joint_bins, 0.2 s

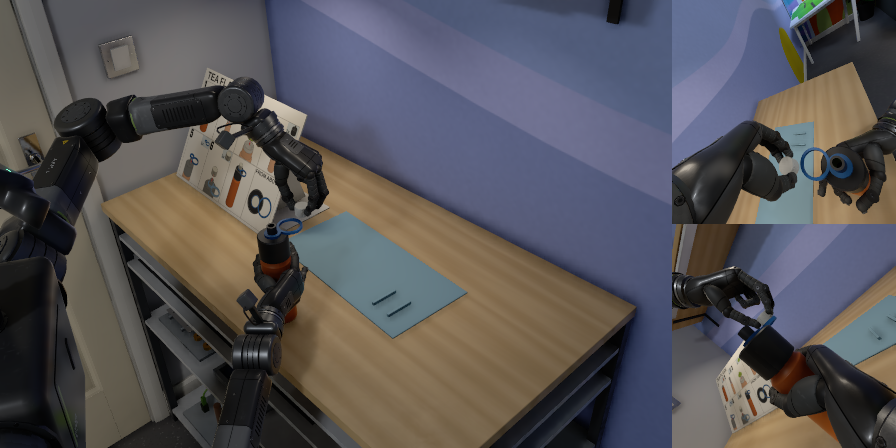R joints 36 -12 -60 79 -162 9 -90, 414 334 116, -17 99 2, 98 16 12, 25, tips 25 39 122, 20 100 125, 3 59 122, -15 65 123, -31 111 98. L joints 128 68 -111 96 112 -64 -14, 495 330 224, 0 0 -100, -77 64 0, 18, tips 16 -29 124, 24 -62 125, 6 -62 125, -10 -43 56, -22 -42 51. Torso joints 264. Base. Camera 277 -698 900, 22 79 -57, 95 -31 -6

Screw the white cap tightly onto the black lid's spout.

128 128 128 128 128 128 128 27 128 128 128 128 128 128 128 128 128 128 128 128 128 128 128 154 129 127 142 120 113 167 9 128 128 128 128 128 128 128 128 128 128 128 128 128 128 128 128 128 128 128
